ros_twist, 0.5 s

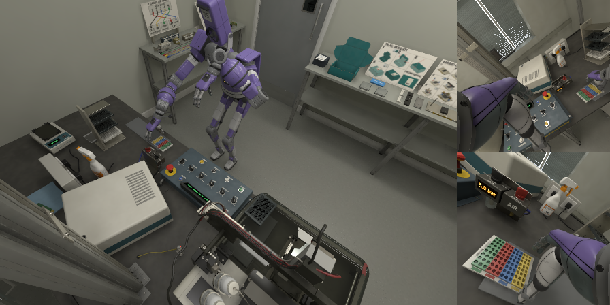R 652 -87 804, 0 0 -100, 100 -6 0, 90, tips 15 -6 125, 24 100 126, 7 99 126, -10 40 66. L 485 217 1179, 0 0 -100, -100 0 0, 96, tips 15 12 123, 21 -106 124, 4 -106 125, -13 -107 122. Base. Camera 1138 893 1855, -52 -38 -77, -64 76 5

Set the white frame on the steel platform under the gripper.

right_twist: {linear: {x: -0.004, y: 0.165, z: -0.007}, angular: {x: 0.00, y: 0.00, z: 0.15}}
right_gripper: {position: 0.096}
right_thumb: {thumb_x: 0.000, thumb_y: 0.000, thumb_z: 0.000}
right_index: {index_x: 0.000, index_y: 0.002, index_z: -0.002}
right_middle: {middle_x: 0.000, middle_y: 0.000, middle_z: 0.000}
right_ring: {ring_x: 0.000, ring_y: 0.000, ring_z: 0.000}
left_twist: {linear: {x: 0.000, y: 0.000, z: 0.000}, angular: {x: 0.00, y: 0.00, z: 0.00}}
left_gripper: {position: 0.096}
left_thumb: {thumb_x: 0.000, thumb_y: 0.000, thumb_z: 0.000}
left_index: {index_x: 0.000, index_y: 0.000, index_z: 0.000}
left_middle: {middle_x: 0.000, middle_y: 0.000, middle_z: 0.000}
left_ring: {ring_x: 0.000, ring_y: 0.000, ring_z: 0.000}
cmd_vel: {linear: {x: 0.000, y: 0.000}, angular: {z: 0.000}}
